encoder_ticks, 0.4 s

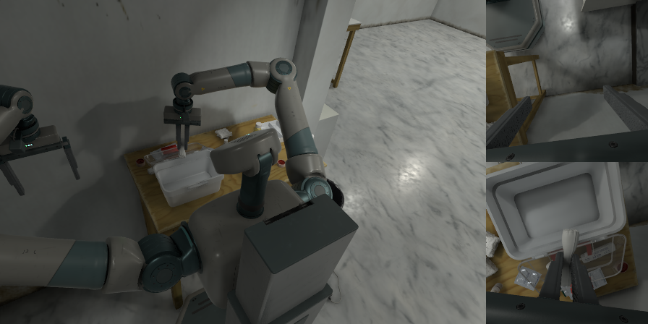R joints 121 18 -102 101 -63 80 -76, 542 -9 149, 4 4 -100, 43 90 5, 15. L joints 157 65 -128 110 122 -104 41, 435 428 246, 0 0 -100, 0 100 0, 128. Torso joints 458. Base. Camera -324 303 903, 61 -43 -67, -51 -86 9
3426,2257,886,3201,1329,2963,1180,15,3833,2784,594,3305,3436,859,2513,128,458,0,0,2048

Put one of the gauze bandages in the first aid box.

3426,2165,942,3235,1357,2974,1095,14,3833,2783,594,3304,3437,859,2513,128,458,0,0,2048
